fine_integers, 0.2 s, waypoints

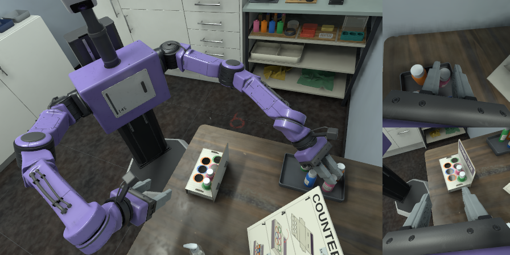R 590 -128 207, -31 70 -64, 91 41 0, 60. L 829 317 86, 78 10 -62, 13 -99 0, 26. Base. Camera 943 -143 777, -61 28 -74, 57 81 -17
58969,-12836,20677,-12685,-19694,-5969,6027,82877,31675,8611,-27691,-1770,-13437,2575,0,0,0

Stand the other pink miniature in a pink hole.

58968,-12845,20675,-12685,-19694,-5968,6027,82896,31667,8591,-27690,-1768,-13440,0,-1,-1,1
